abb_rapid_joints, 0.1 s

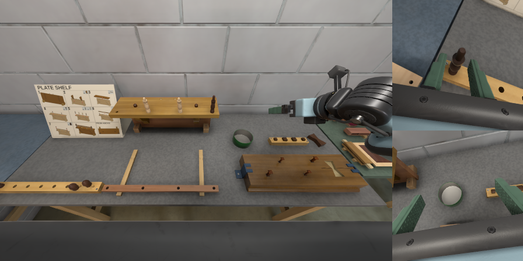R joints 68 68 -39 129 -127 77 48, 506 -323 1115, 74 6 -67, 8 -100 0, 110. L joints 147 114 -139 66 -56 33 -58, 329 802 909, 78 14 -61, 18 -98 1, 34. Torso joints 479. Base. Head 0 47. Camera 141 0 1400, 68 0 -73, 0 -100 0
T_ROB_R: MoveAbsJ [67.9,68.0,-38.8,129.3,-127.4,77.3,47.9], vmax, fine, tool0;
T_ROB_R: g_MoveTo 110.0;
T_ROB_L: MoveAbsJ [147.1,114.3,-139.2,66.5,-55.5,33.4,-58.0], vmax, fine, tool0;
T_ROB_L: g_MoveTo 34.3;
Set_torso [479.2];
Set_base [0.0,0.0,0.0];
Set_head [0.0,47.0];

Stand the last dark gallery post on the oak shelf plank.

T_ROB_R: MoveAbsJ [68.2,68.1,-38.6,129.4,-127.2,77.4,47.9], vmax, fine, tool0;
T_ROB_L: MoveAbsJ [152.2,113.8,-144.1,64.4,-56.5,32.8,-57.7], vmax, fine, tool0;
Set_torso [478.0];
Set_base [-0.1,0.0,0.0];
